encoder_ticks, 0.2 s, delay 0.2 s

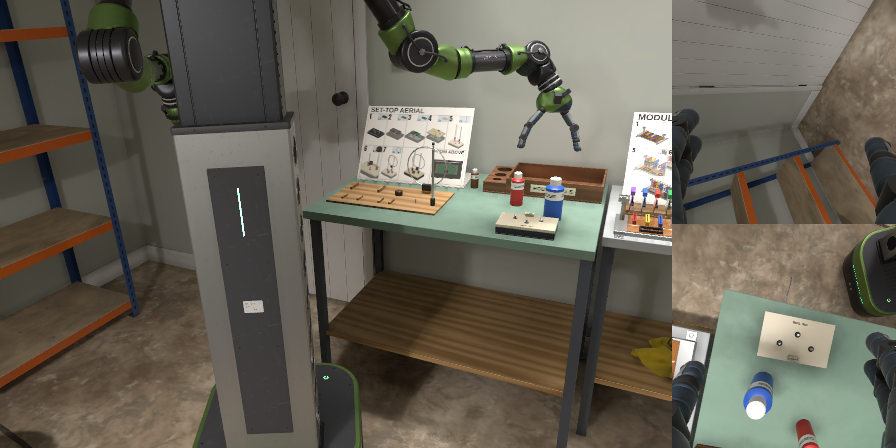R joints 75 27 62 -30 -63 -153, 155 -789 997, -26 12 -96, 18 98 8, 126, tips 0 -73 146, 12 72 147, -12 72 147. L joints 2 -50 137 1 -67 -2, 316 221 1081, 87 0 -50, -50 0 -87, 126, tips 0 75 145, 12 -74 147, -12 -74 147. Torso joints 837. Base. Camera -1258 -238 1367, 93 3 -37, 1 -100 -6
2896,2354,2754,1705,1328,308,126,0,-73,146,12,72,147,-12,72,147,2067,1481,3607,2056,1284,2027,126,0,75,145,12,-74,147,-12,-74,147,837,0,0,2048

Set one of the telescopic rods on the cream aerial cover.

2947,2283,2812,1727,1359,328,92,0,-53,145,12,53,146,-12,52,146,2068,1480,3607,2056,1284,2026,126,0,75,145,12,-74,147,-12,-74,147,837,0,0,2048
